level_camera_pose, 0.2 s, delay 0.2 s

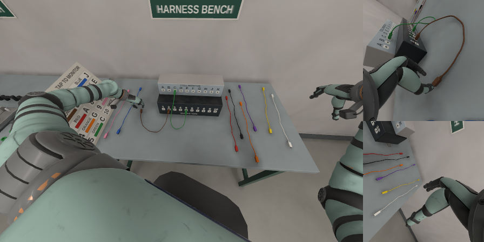R 491 318 287, 40 92 4, -9 -1 100, 81, tips 13 -10 103, 18 89 104, 3 90 105. L -279 581 528, -2 98 19, -99 0 -12, 16, tips 12 -20 104, 12 -59 105, 5 -37 62. Base. Head 26 53. Camera 629, -1 81 58, 100 1 0
R623579322540592504491499600081t500500500i500500500m500500500 L430645382498598519401500488016t500500500i500500500m500500500 B500500500 E500500

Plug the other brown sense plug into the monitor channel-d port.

L430646382498598519401500488016i500501500m500501500
